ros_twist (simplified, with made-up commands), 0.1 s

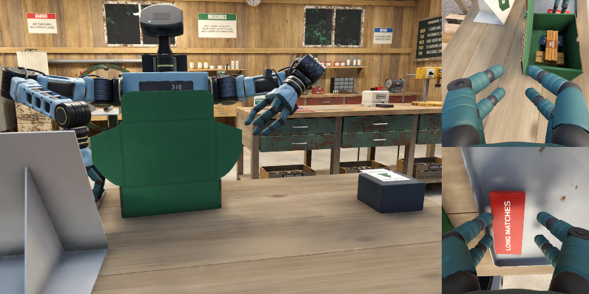R 460 -244 31, 0 1 -100, -7 -100 -1, 57, tips 19 -37 131, 19 36 131, -19 36 131, -19 -42 130. L 550 223 216, 24 -73 -64, -97 -23 -11, 29, tips 18 23 131, 19 -23 131, -19 -23 131, -19 23 131. Base. Camera 1383 -17 334, -97 17 -20, 17 99 -1

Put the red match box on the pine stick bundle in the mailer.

right_twist: {linear: {x: -0.004, y: -0.009, z: -0.016}, angular: {x: -0.04, y: 0.04, z: 0.00}}
right_gripper: {position: 0.057}
right_thumb: {thumb_x: 0.000, thumb_y: 0.007, thumb_z: 0.010}
right_index: {index_x: 0.000, index_y: 0.000, index_z: 0.000}
right_middle: {middle_x: 0.000, middle_y: 0.000, middle_z: 0.000}
right_ring: {ring_x: 0.000, ring_y: 0.025, ring_z: 0.006}
left_twist: {linear: {x: 0.000, y: 0.000, z: 0.000}, angular: {x: 0.00, y: 0.00, z: 0.00}}
left_gripper: {position: 0.030}
left_thumb: {thumb_x: 0.000, thumb_y: 0.000, thumb_z: 0.000}
left_index: {index_x: 0.000, index_y: 0.000, index_z: 0.000}
left_middle: {middle_x: 0.000, middle_y: 0.000, middle_z: 0.000}
left_ring: {ring_x: 0.000, ring_y: 0.000, ring_z: 0.000}
cmd_vel: {linear: {x: 0.000, y: 0.000}, angular: {z: 0.00}}
